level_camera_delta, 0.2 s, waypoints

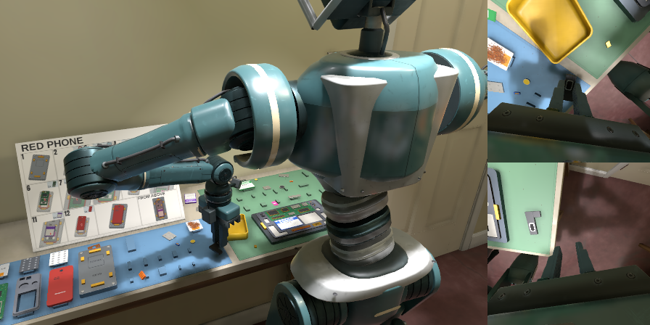R 418 576 1017, 0 100 0, 70 0 72, 27. L -65 614 798, 0 100 0, 71 0 -70, 17. Base. Camera 656, 0 44 90, 100 0 0

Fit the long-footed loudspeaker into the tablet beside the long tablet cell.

R500500500 L544496524500465500483 B500500500
